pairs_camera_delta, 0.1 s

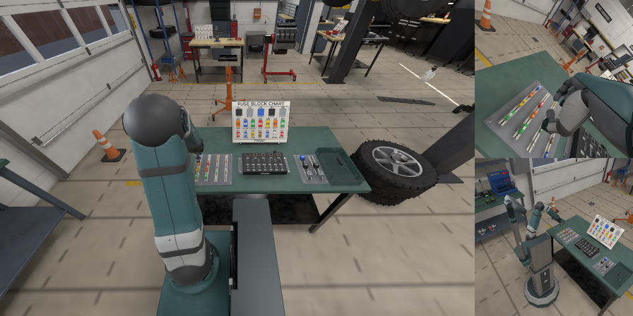R -209 -4 863, -1 66 75, -14 -74 65, 12, tips 17 27 107, 18 66 108, 6 44 75. Base. Head -90 47. Camera 817, 0 -69 -73

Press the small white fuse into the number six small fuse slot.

position x=+51 y=+21 z=+10 rotation rx=-1.0 ry=+3.8 rz=+3.3 grip=+1 thumb thumb_x=+0 thumb_y=+0 thumb_z=+0 index index_x=+0 index_y=+0 index_z=+0 middle middle_x=+0 middle_y=+0 middle_z=+0 | base forward=+0 left=+0 turn_left=+0.0
